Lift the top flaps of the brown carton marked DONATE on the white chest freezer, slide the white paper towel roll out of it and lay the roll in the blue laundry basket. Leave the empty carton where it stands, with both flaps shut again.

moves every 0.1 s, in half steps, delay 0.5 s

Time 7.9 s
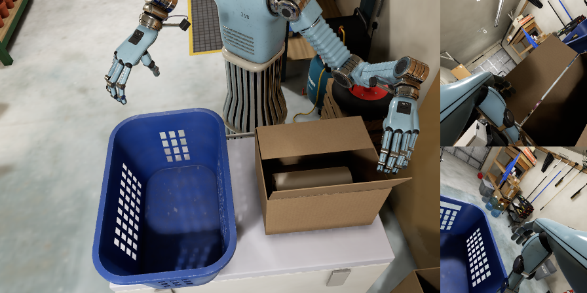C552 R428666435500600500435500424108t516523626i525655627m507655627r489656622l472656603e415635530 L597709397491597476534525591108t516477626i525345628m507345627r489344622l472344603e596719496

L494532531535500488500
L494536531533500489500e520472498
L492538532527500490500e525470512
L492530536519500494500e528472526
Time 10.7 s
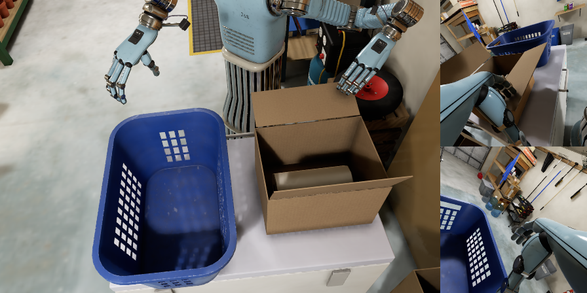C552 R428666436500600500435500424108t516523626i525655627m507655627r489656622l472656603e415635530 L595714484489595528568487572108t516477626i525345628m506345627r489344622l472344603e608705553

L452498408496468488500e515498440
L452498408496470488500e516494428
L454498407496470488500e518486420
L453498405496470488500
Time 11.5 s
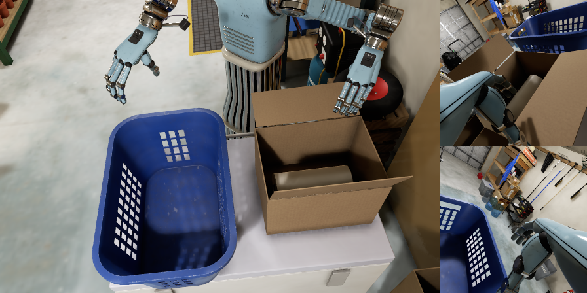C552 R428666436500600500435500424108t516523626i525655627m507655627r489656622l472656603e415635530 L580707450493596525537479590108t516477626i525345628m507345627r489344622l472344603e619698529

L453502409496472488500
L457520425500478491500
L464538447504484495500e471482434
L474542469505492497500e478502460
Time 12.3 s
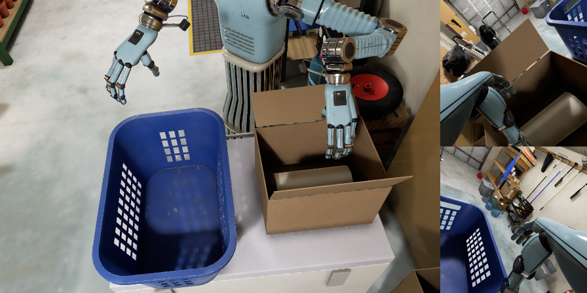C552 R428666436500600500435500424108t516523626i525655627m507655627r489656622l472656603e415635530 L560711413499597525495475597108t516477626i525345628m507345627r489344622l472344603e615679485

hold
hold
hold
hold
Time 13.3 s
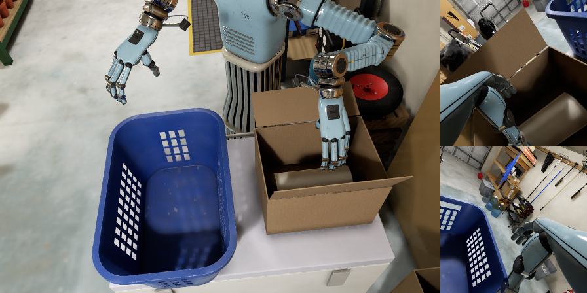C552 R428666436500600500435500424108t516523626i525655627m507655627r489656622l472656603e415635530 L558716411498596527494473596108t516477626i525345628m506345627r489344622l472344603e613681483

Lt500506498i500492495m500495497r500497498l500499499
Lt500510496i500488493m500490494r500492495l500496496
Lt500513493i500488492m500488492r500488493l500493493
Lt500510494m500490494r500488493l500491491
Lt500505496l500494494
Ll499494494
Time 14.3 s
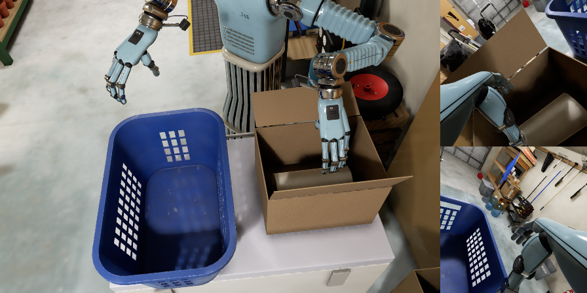C552 R428666436500600500435500424108t516523626i525655627m507655627r489656622l472656603e415635530 L558716411498596527494473596108t516490620i525330618m507331619r489331615l472337596e613680483

R466500530 L496546502504500500500
R455498538 L496562500504498500500l500499499
R450500543 L495572498503498501500
R452500542 L495578498503500501500
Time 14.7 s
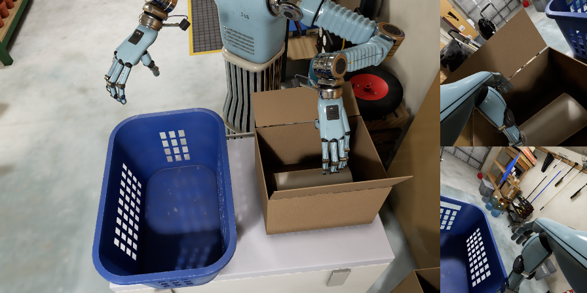C552 R428666436500600500435500424108t516523626i525655627m507655627r489656622l472656603e415635531 L558717411498596527494473596108t516491619i525330618m507330618r489329613l472334592e613681483

R463500532 L495576498504500500500
R476500520 L495570498504498500500
R490500510 L497552499503498501500
L498534501
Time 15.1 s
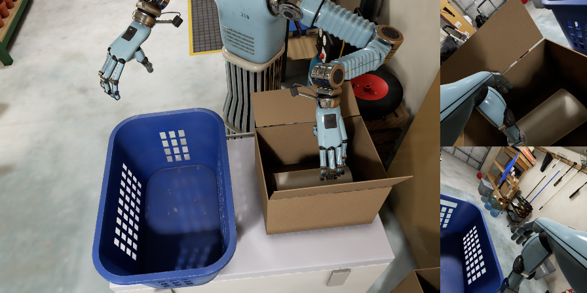C552 R420666442500600500435500424108t516523626i525655627m507655627r489656622l472656603e408636539 L557728411498595530493469595108t516491619i525330618m507330618r489329613l471334592e612685483

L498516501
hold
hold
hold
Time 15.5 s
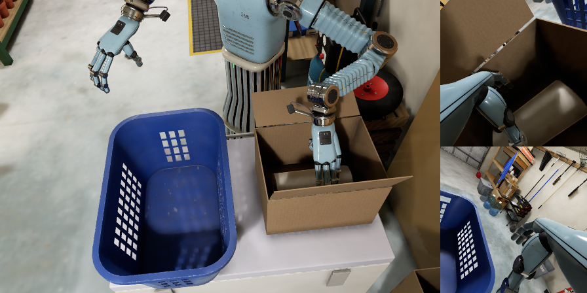C552 R413666448500600500435500424108t516523626i525655627m507655627r489656622l472656603e404636545 L556745410498594534492466594108t516491619i525330618m507330618r489329613l471333591e610691483

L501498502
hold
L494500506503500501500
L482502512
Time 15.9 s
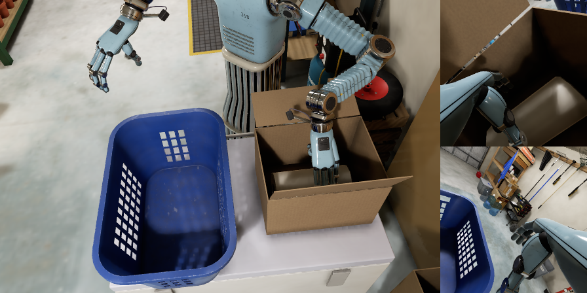C552 R413666449500600500435500424108t516523626i525655627m507655627r489656622l472656603e405636545 L556748410498594534493466594108t516491619i525330618m507330618r489329613l471333591e609692483

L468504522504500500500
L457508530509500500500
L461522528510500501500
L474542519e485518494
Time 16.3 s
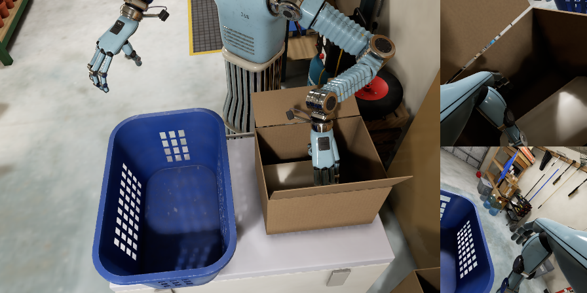C552 R413666449500600500435500424108t516523626i525655627m507655627r489656622l472656603e405636545 L556748410497594534493466594108t516491619i525330618m507330618r489329613l471333591e609692483

L487558509503500501500t500499501i500501501m500501501r500502501l500501501
L497566504t500497502i500502502m500502501
L498564501t500499500i500501500m500501500r500505503l500503504
L498556501t500494502i499506503m500505502
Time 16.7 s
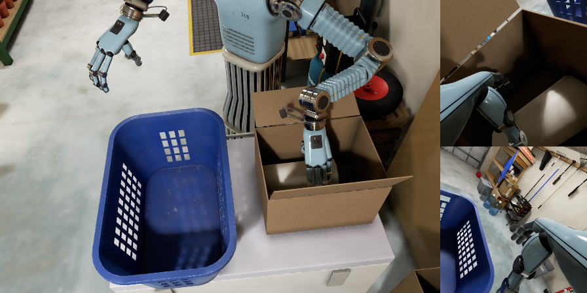C552 R413666449500600500435500424108t516523626i525655627m507655627r489656622l472656603e405636545 L548749416497592538493461592108t516491619i525330618m507330618r489329613l471333591e606695481

L500542500t500498501i500504503m500504503
L501528502t500496502i500502502m500501501r500501501
L501516502t500502499i500499500m500499500
Lt500501499i500500501m500500501
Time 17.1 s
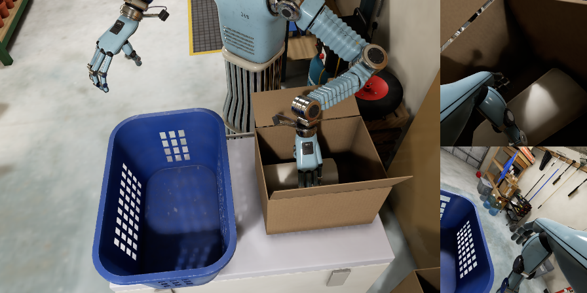C552 R413666449500600500435500424108t516523626i525655627m507655627r489656622l472656603e405636545 L546763418497591541493459591108t516489620i525331619m507331619r489331614l472334592e603701482

Lt500501500i500500501m500501501
Li500501500
Lt500501499i500512505m500512505r500512506l501509509
Li500513505m500513505
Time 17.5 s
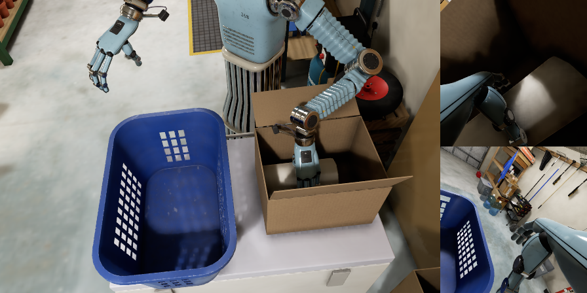C552 R413666449500600500435500424108t516523626i525655627m507655627r489656622l472656603e405636545 L545771418497591541493459591108t516486621i525335621m507334621r489334616l472337595e602704483

Li500511504m500512504r500512504l501508508
L500500500t500501500i500513502m500510502r500513501l500509504
Li500513501m500513501r500513500l500509502
Li500512500m500513500r500512500l500511500
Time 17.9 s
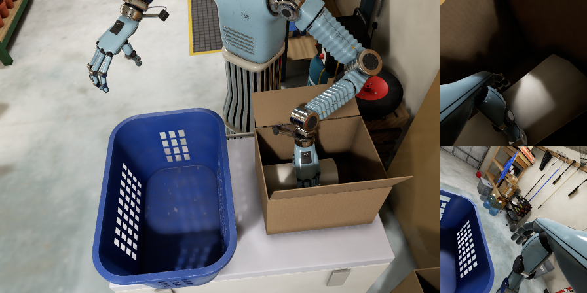C552 R413666449500600500435500424108t516523626i525655627m507655627r489656622l472656603e405636545 L546771418497591541493459591108t516488621i525336622m507335622r489334617l472337596e602705483

Lt500496502i500499501m500499501r500501500l500501499
Lt500488505i500502502m500497501
Lt500481507i499508503m500500501r500497500
Lt500483506i499513503m500506501r500504501
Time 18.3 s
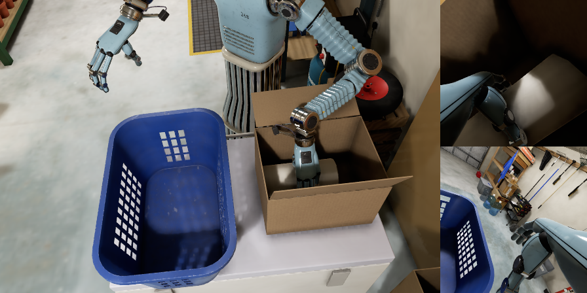C552 R413666449500600500435500424108t516523626i525655627m507655627r489656622l472656603e405636545 L546771418497591541493459591108t516489620i525353627m506352627r489353622l473351607e602705483

Lt500484505i499516502m500509500l500503500
Lt500487503i499518501m500511500r500506501l500505500
Lt499486503i499519500m500511499r500506501l500506500
Lt499485503i499519500m500511500r500505501l500506500
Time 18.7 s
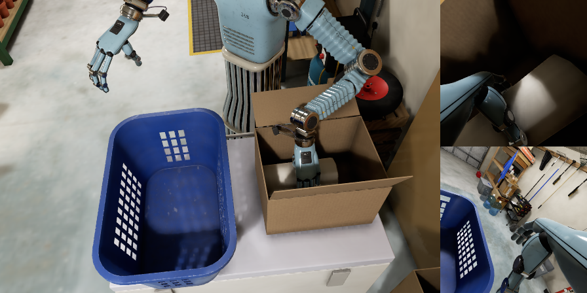C552 R413666449500600500435500424108t516523626i525655627m507655627r489656622l472656603e405636545 L545771418497591541493459591108t516485622i525355628m506354628r489356622l473354606e602705483

Lt500484503r500505501
Li500515501r500504500
hold
hold
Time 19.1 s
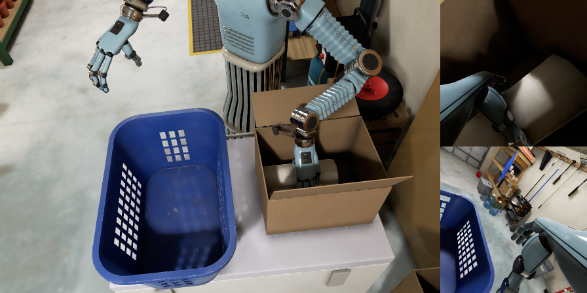C552 R413666448500600500435500424108t516523626i525655627m507655627r489656622l472656603e405636545 L546772417497591541493459591099t516475627i524360628m506359628r489359623l473358606e602705483

Li499515501r500504500
hold
Lt500483501i499521499m500513499r500505500l500506500
L501498502t500481501l500507500
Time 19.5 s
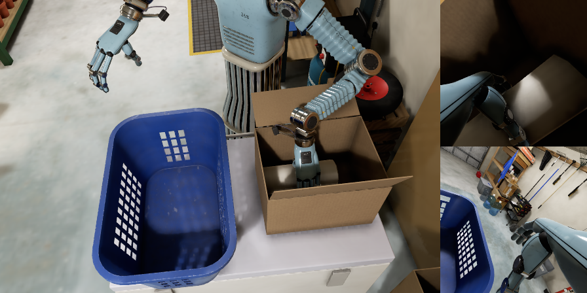C552 R413666449500600500435500424108t516523626i525655627m507655627r489656622l472656603e405636545 L546772418497591541493459591094t515474627i525363628m506362628r489363623l473363606e602705483

Ll500504500
L500498500t500482502m500512500r500505501l500502501
L502496499t500484503i499519500l500502501
L504486498t500485503
L504472495m500511500r500504500
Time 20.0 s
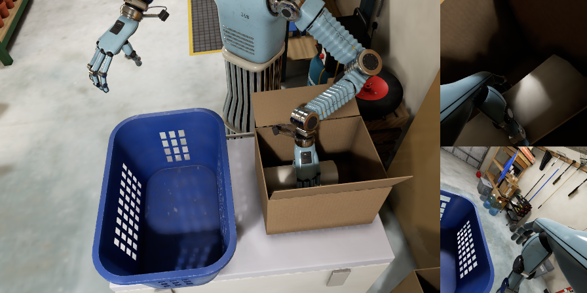C552 R413666449500600500435500424108t516523626i525655627m507655627r489656622l472656603e405636545 L546772418497591541493459591093t516474626i525364628m507364628r489364623l473366606e602705484

L508450493t499486503
L513428491i500518500
L512416489
L512410489497500499500
L509400491493500499500
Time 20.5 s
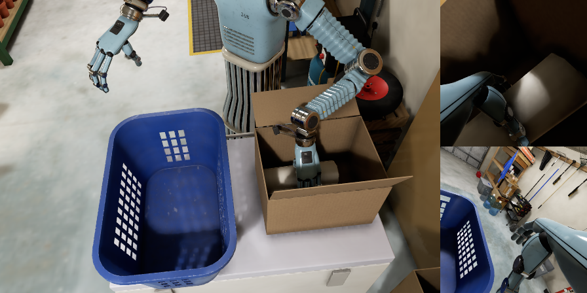C552 R413666448500600500435500424108t516523626i525655627m507655627r489656622l472656603e405636545 L546770417497591540493459591092t516473626i524364628m507364628r489364623l473366606e603703483

L505394493490500499500
L503392494490500499500e512450489
L502390495488502499500e510450490
L497392495487502498500t499486502i499517500
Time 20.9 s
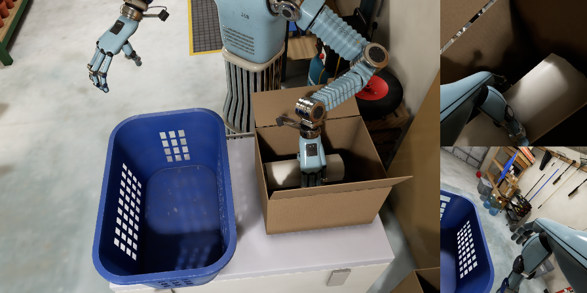C552 R413666449500600500435500424108t516523626i525655627m507655627r489656622l472656603e405636545 L549754415497592540493460591093t516474626i525365628m507364628r489365623l473367606e607694481

L488394495489502497500
L473398496490504499500m500510500l500502501
L455404497491508500500t499486503
L440418498494512501500
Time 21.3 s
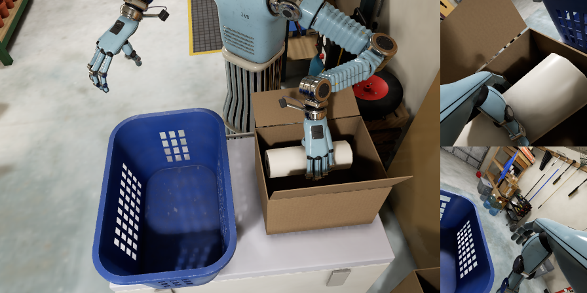C552 R413666449500600500435500424108t516523626i525655627m507655627r489656622l472656603e405636545 L550731413497595532493468594093t516474626i525365628m507364628r489365623l473367606e610684479

L425436500496516500500
L410460498496524500500
L399480498496530502500
L398492496499530503500
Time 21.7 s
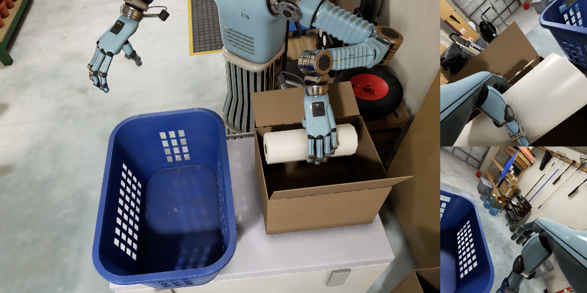C552 R413666449500600500435500424108t516523626i525655627m507655627r489656622l472656603e405636545 L546709412499597524495476597093t516475625i525365628m507364628r489364623l473367606e608675473

L401496497499528503500
L396496497497530504500
L389496496497534504500
L387498497499534503500
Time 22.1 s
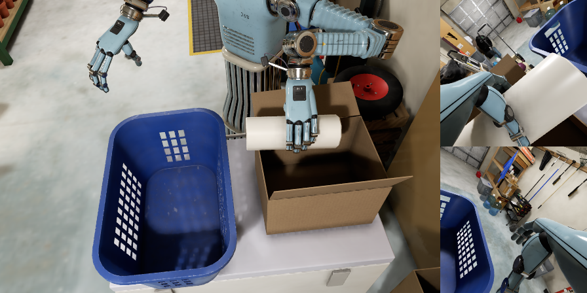C552 R413666449500600500435500424108t516523626i525655627m507655627r489656622l472656603e405636545 L528698411503598520510480597093t516474625i525365628m507364628r489364623l473367606e600661464

L388498499499534503500
L388498499496534502500
R501498502 L388498499496532502500
L388498499497532504500
